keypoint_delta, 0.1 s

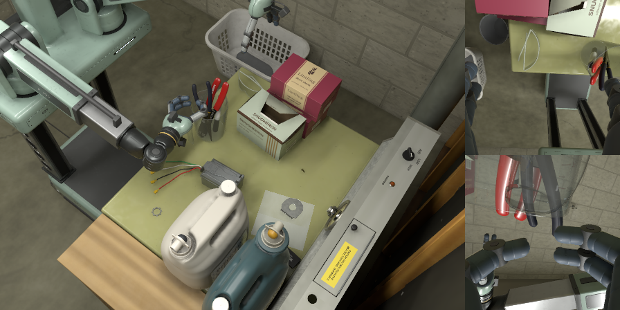R -98 1081 845, 40 10 91, -89 28 36, 22, tips 0 -21 130, 12 19 131, -12 18 130. L 95 933 976, 1 100 0, -60 0 -80, 126, tips 0 75 145, 12 -74 147, -12 -74 147. Camera 1256, 2 86 51, 100 -2 0

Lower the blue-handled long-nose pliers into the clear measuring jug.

R499500499496501501504498497t500501500i500501500m500500500 L500500500
